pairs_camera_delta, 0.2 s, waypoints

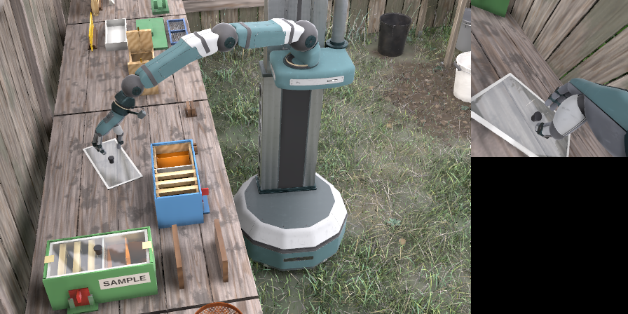R -432 -31 1920, 2 79 62, -88 31 -37, 40, tips 15 20 124, 21 74 125, 4 74 125. Base. Camera 1222, -1 -79 -62

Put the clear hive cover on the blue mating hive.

position x=-5 y=+29 z=+16 rotation rx=-0.1 ry=-0.1 rz=+0.1 grip=-6 thumb thumb_x=+0 thumb_y=+4 thumb_z=+0 index index_x=+0 index_y=-3 index_z=+0 middle middle_x=+0 middle_y=-3 middle_z=+0 | base forward=+0 left=+0 turn_left=+0.0
